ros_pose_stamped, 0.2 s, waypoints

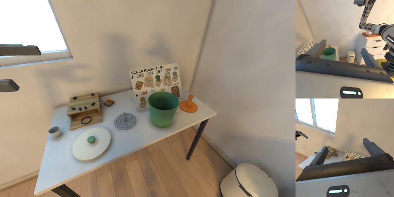R 388 -179 684, 81 58 -7, 55 -72 43, 110. L 373 214 513, 16 -99 -7, -97 -14 -22, 110. Base. Head -7 37. Camera 126 -9 597, 79 -9 -60, -12 -99 0
right_pose: {position: {x: 0.3883, y: -0.1793, z: 0.6838}, orientation: {x: -0.630, y: -0.372, z: -0.680, w: 0.058}}
right_gripper: {position: 0.1100}
left_pose: {position: {x: 0.3735, y: 0.2136, z: 0.5131}, orientation: {x: 0.500, y: -0.534, z: 0.565, w: 0.382}}
left_gripper: {position: 0.1100}
base: {forward: 0.0000, left: 0.0000, turn_left: 0.000}
head: {pan: -0.119, tilt: 0.650}

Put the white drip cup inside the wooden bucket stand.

right_pose: {position: {x: 0.3891, y: -0.1802, z: 0.6836}, orientation: {x: -0.630, y: -0.371, z: -0.679, w: 0.058}}
left_pose: {position: {x: 0.3740, y: 0.2129, z: 0.5132}, orientation: {x: 0.500, y: -0.534, z: 0.565, w: 0.382}}
base: {forward: 0.0592, left: -0.0020, turn_left: -0.092}
